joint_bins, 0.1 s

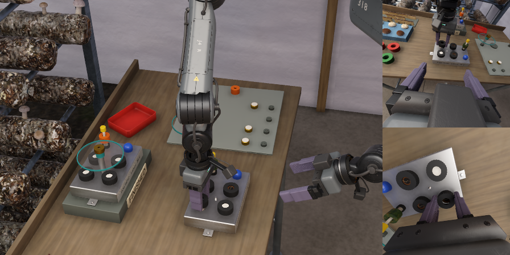R joints 80 11 -132 77 -45 -1 -159, 467 -109 63, 0 0 -100, 66 75 0, 38. L joints 23 41 -109 120 52 -30 21, 278 12 162, 66 -56 -50, -64 -77 0, 94. Torso joints 638. Base. Camera 798 893 1111, -24 -75 -61, -94 33 -5

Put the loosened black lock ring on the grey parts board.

133 134 131 141 124 123 139 79 128 128 128 128 128 128 128 255 128 128 128 128
